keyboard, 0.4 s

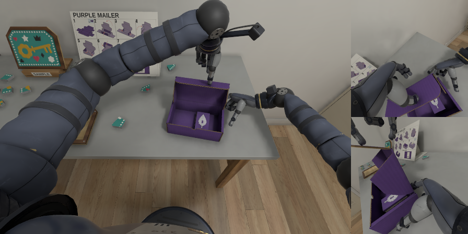R 193 543 411, -70 59 -40, -50 0 87, 96, tips 15 -12 123, 23 105 125, 6 106 125, -10 40 66, -21 39 59. L 120 369 443, 4 99 -15, -19 -14 -97, 56, tips 15 -11 124, 24 -82 125, 6 -82 125, -10 -41 66, -21 -39 60. Base. Camera 601, 0 81 58, 100 0 0

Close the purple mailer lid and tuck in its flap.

L> a2 f7 s13
